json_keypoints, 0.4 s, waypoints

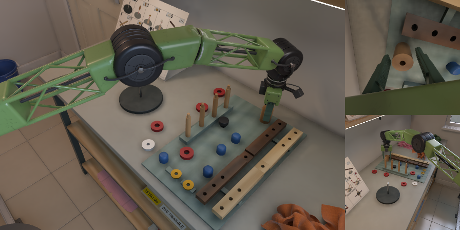R 1178 -77 43, 0 0 -100, -61 -79 0, 58. Base. Camera 596 -678 773, 24 68 -69, 93 -35 -2
{"arm": {"points": [1177.6, -76.7, 162.7, 1201.5, -45.8, 42.8, 1153.7, -107.2, 42.7]}, "base": [0.0, 0.0, 0.000]}

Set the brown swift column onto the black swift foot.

{"arm": {"points": [1178.2, -76.2, 162.7, 1193.7, -55.6, 42.5, 1161.5, -97.4, 42.8]}, "base": [-0.1, 0.2, 0.000]}
